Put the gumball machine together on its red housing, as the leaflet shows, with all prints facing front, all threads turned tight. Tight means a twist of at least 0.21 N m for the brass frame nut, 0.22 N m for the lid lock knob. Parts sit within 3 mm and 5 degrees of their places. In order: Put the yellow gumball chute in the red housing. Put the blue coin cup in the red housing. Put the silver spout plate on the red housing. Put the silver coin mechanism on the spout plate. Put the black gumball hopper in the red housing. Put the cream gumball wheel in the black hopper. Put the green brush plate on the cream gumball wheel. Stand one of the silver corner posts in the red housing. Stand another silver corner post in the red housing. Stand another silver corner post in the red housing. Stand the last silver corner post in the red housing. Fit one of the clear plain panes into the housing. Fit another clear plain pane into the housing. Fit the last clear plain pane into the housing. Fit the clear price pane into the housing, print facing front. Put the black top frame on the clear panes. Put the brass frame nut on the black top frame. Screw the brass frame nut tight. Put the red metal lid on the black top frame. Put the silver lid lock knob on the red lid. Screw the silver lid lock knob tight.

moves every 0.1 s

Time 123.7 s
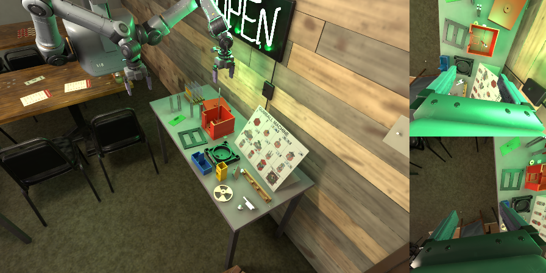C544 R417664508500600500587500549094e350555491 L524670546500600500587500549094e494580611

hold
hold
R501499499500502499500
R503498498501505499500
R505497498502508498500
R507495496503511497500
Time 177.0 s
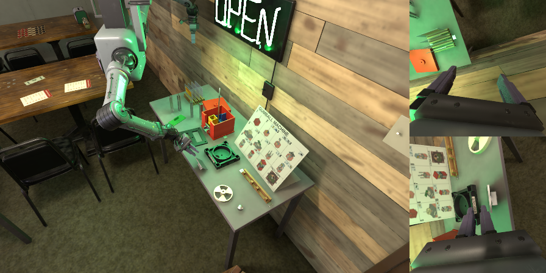C544 R487748480569572494432562461016e407645436 L476681712500600500495500600094e404594715

R501479500e500479500 L500479500e500479500
R500480500e500479500 L500480500e500479500
R500480500e501480500 L500480500e500479500
R500481500e501480500 L500481500e501480500
R500480500e500479500 L500480500e500480500
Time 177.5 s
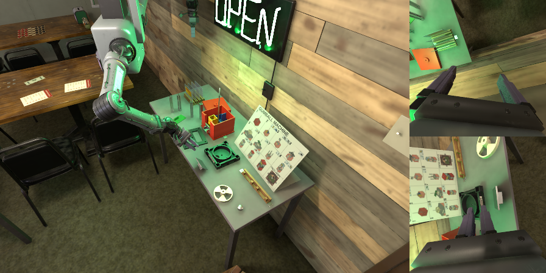C544 R487737480569572494432562461016e407634436 L476670712500600500495500600094e404582715

R500480500e500480500 L500480500e500480500
R500480500e500480500 L500480500e500480500
R500481500e501480500 L500481500e500481500
R500482500e502481500 L500482500e500482501
R500487500e505484501 L500487500e501483502
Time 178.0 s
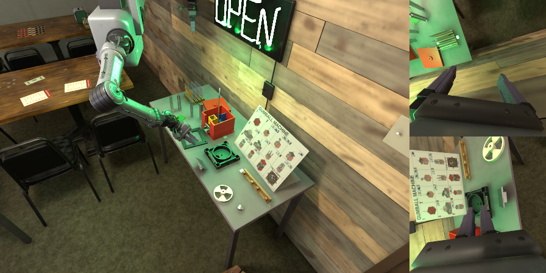C544 R487726480569572494432562461016e408623436 L476659712500600500495500600094e404571715

R499494500e504491501 L500494500
hold
hold
hold
hold
R500500499
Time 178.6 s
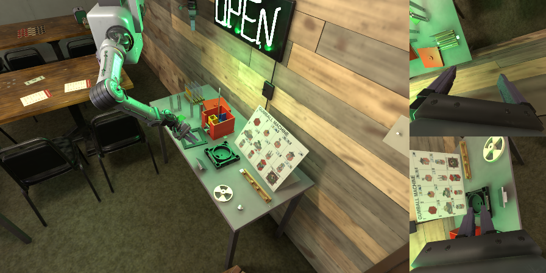C544 R487726480569572494432562461016e409620436 L476659712500600500495500600094e404569715

R498501494501499501500
R494505488502498501500
R490516480504497501500
R486528475506495503505
R487535478508492504500
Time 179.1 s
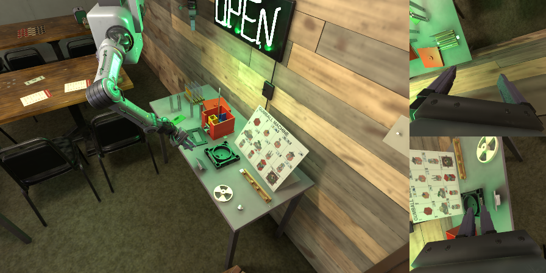C544 R484731473568573500432563461016e406619436 L476659712500600500495500600094e404569715

R490539485511490506508
R498539495513488508500
R505536502513488508500
R508529506509492505500
R508521507504497503500
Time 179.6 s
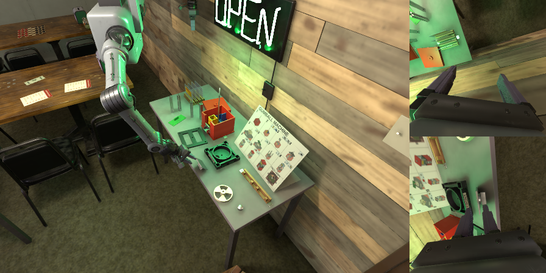C544 R482751468556578529433563461024e417628439 L476659712500600500495500600094e404569715

R505511504
hold
hold
hold
R500500501
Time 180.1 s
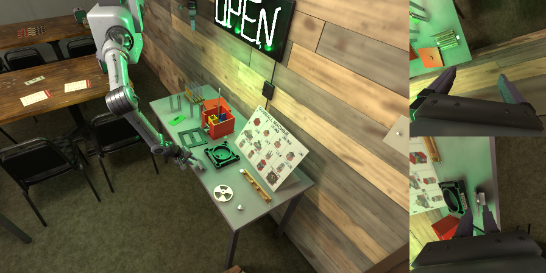C544 R484755470554578531432562462024e419630440 L476659712500600500495500600094e404569715

hold
hold
hold
R507507505500502500500
R513515510500505499500
R515519512500504499500
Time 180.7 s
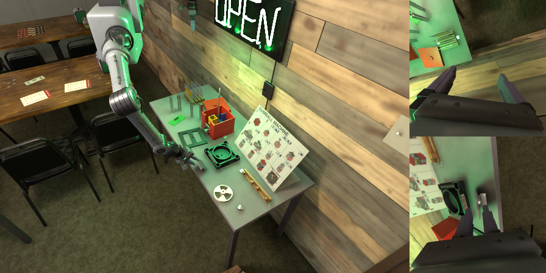C544 R487759472556578529431563464024e422634442 L476659712500600500495500600094e404569715

R512519508
R508511503
R503503501
hold
R500500500500500500476
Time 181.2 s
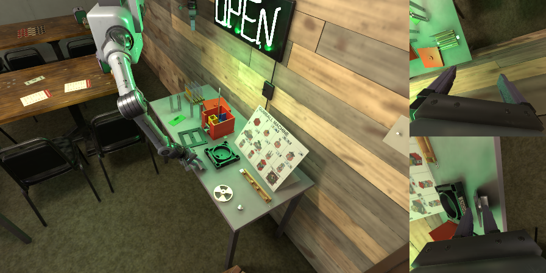C544 R490764474556578528431563465024e426639445 L476659712500600500495500600094e404569715

hold
hold
hold
hold
hold
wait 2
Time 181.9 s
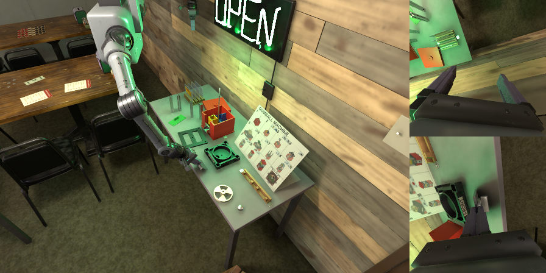C544 R491764474556578528431563465004e426639445 L476659712500600500495500600094e404569715

R500488500
R500477501
R501473501500500500500
R501474507500500501500
R503473520498500503500
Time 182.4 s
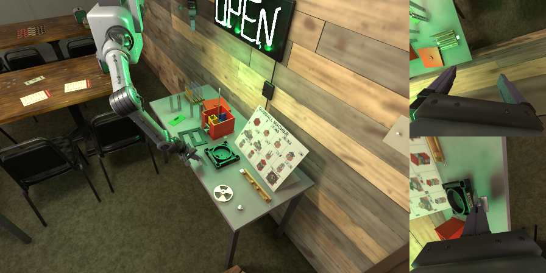C544 R490753476556578528430562465004e421631441 L476659712500600500495500600094e404569715

R505471533497499505500
R506471543497499508500
R507471548496499510500
R508473551494499512500
R509475551493498515500
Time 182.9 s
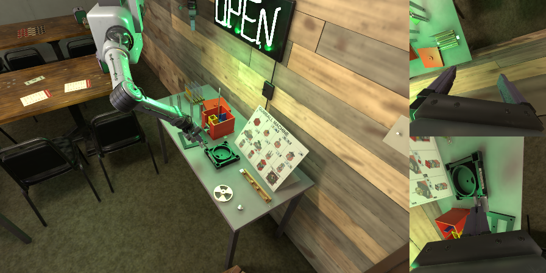C544 R494738499541589521421547459004e426626442 L476659712500600500495500600094e404569715

R508477549491498518500
R508478547489498520500e568498541
R510480549490499517500e568496550
R512482552492500513500e560497555
R512486555494500510500e551499558
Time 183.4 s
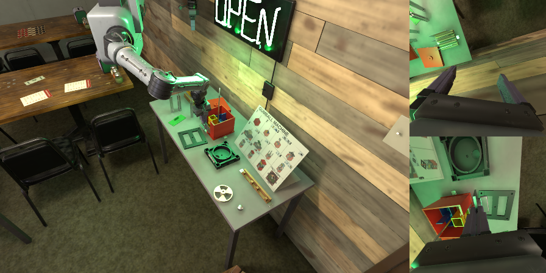C544 R499727526511599507413513452004e458625463 L476659712500600500495500600094e405569715

R513490556495499508500e542501558 L500500500
R512494551496499506500e533501555
R510498542497500505500
R506504526
R503509513500500501500
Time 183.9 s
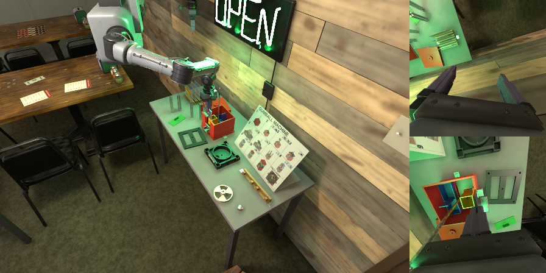C544 R505725550500600500413500451004e475626490 L476658712500600500495500600094e405569715

hold
R501501501
R501500500
R500500500
hold
hold
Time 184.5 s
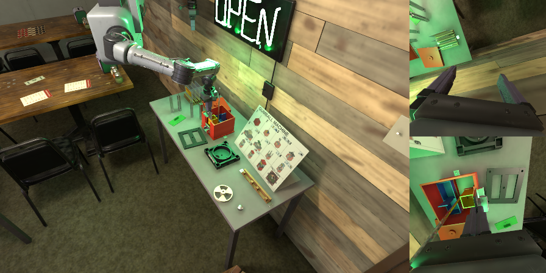C544 R505726551500600500413500451004e475628491 L476659712500600500495500600094e404569715

hold
R500500500
R500502499
R500504499
R499504499
R499504500
